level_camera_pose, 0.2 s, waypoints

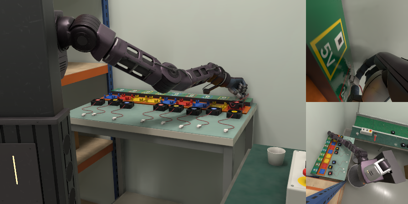R 380 348 1357, 65 70 -29, 51 -13 85, 2, tips 14 28 90, 17 49 91, 5 38 53, -9 36 47, -18 35 43. Base. Camera 379, -1 25 97, 100 3 0
R595587589565570471551487585002t500500500i500500500m500500500r500500500l500500500 B500500500

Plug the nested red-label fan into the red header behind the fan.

R594586590565570471551487585000t501506498i500493496r500499501
